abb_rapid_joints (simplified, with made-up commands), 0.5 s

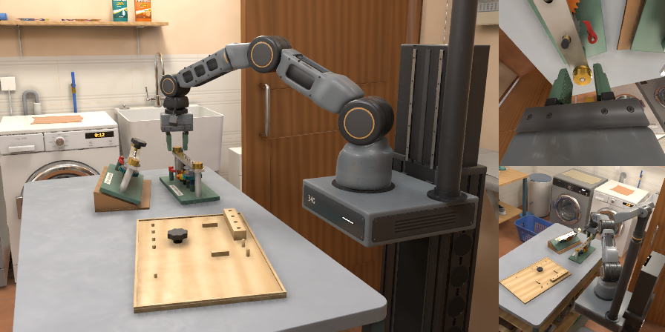R joints 53 53 59 0 67 -135, 424 -476 115, 1 0 -100, 99 -14 1, 37. Torso joints 537. Base. Camera 804 1060 439, -36 -90 -24, -93 38 0
MoveAbsJ [52.7,53.5,59.1,0.4,67.0,-134.7], v10, fine, tool0;
g_MoveTo 37.0;
Set_torso [537.1];
Set_base [0.0,0.0,0.0];

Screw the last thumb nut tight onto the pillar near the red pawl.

MoveAbsJ [52.8,53.3,59.3,0.6,66.9,-134.8], v10, fine, tool0;
g_MoveTo 0.0;
